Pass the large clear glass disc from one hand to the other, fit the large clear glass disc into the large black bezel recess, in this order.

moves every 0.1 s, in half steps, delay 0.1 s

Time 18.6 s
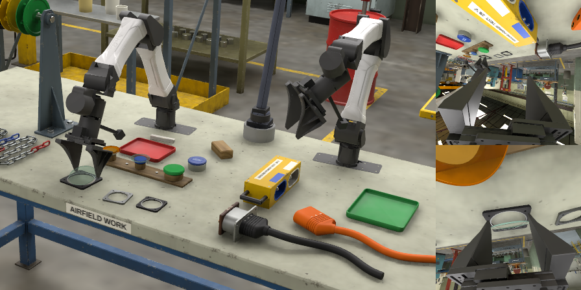C523 R424718697482591462590499457070 L560675690425562475532500405075

R493488490496500501500
R490484486492500502500
R490484486
R491488490495500504500
R495496495497500503500
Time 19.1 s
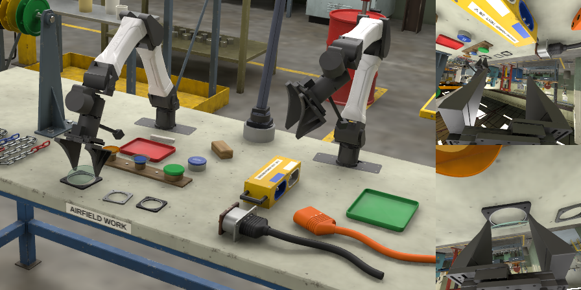C523 R423716696482590460590499457070 L560675690425562475532500405075

R496506501500500500500
R497510503
R499512502
R499512502
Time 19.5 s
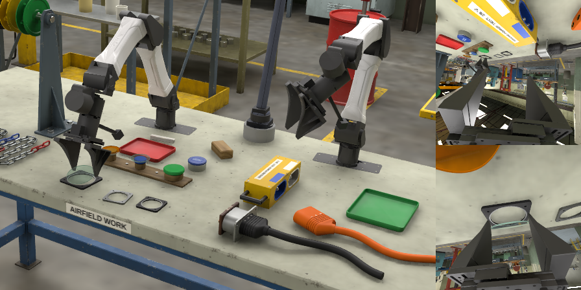C523 R423717695481590460590499457070 L560675690425562475532500405075

R499512502
R498510501
hold
hold
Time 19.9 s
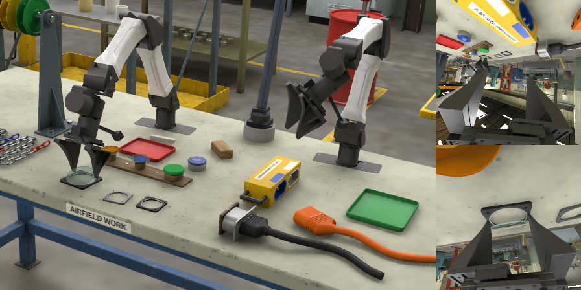C523 R423718695481589459590499457070 L560675690425562475532500405075

R500510506
R501512510504500499500
R501512512505500496500
R501510512505500496500
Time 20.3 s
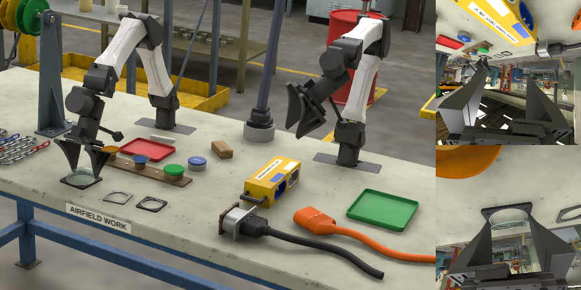C523 R423718696481590460590499457070 L560675690425562475532500405075

R501510510
hold
hold
R500508506504500499504
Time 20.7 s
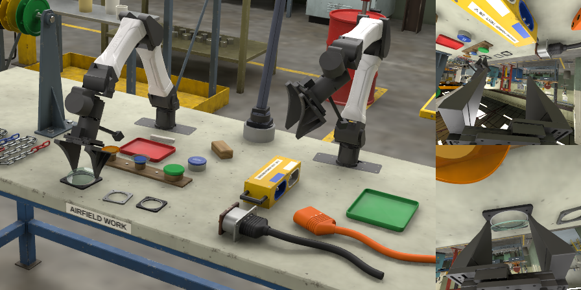C523 R423718696482590460590499457070 L560675690425562475532500405075

hold
hold
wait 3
R500474500499500502500
R502442499495498505500
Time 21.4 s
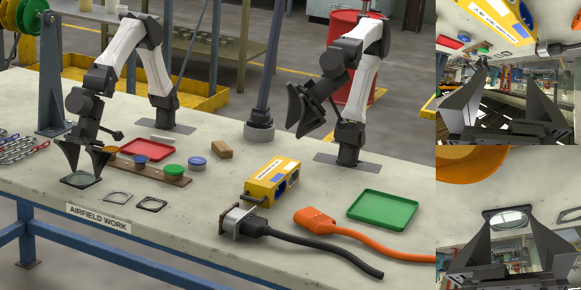C523 R424718696482590460590499457074 L560675690425562475532500405075

R503416510490498507500
R510406520488498508500
R513414523486498508500
R513434523490500507500
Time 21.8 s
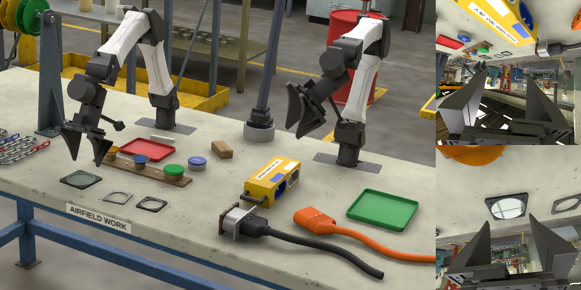C523 R424706698479587456591500458074 L560675690425562475532500405075

R511464518495500504500
hold
hold
hold
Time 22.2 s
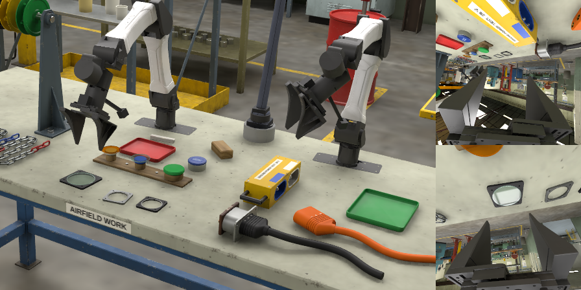C523 R426699700477585452591500458074 L560675690425562475532500405075

hold
hold
hold
hold
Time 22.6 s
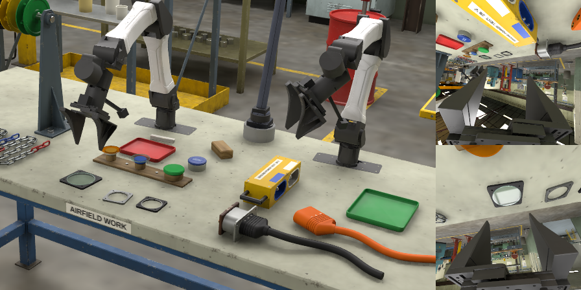C523 R426699700477585452591500458074 L560675690425562475532500405075

hold
hold
hold
hold
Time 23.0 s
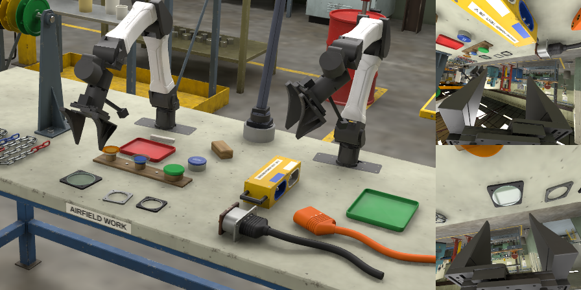C523 R426699700477585452591500458074 L560675690425562475532500405075

done
